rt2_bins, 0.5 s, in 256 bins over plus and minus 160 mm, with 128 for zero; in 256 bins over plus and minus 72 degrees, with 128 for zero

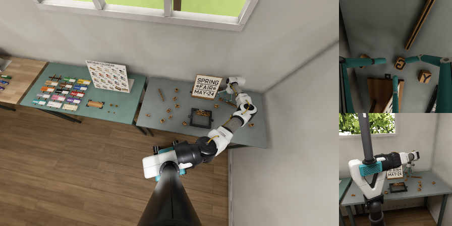R 486 -725 31, 5 5 -100, -63 78 0, 57, tips 0 -35 179, 30 17 179, -31 17 179. Base. Camera 32 -27 1124, 35 -8 -93, -24 -97 -1

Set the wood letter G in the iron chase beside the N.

0 128 128 108 128 128 126 183 128 133 120 124 125 120 133 125 120 128 128 128
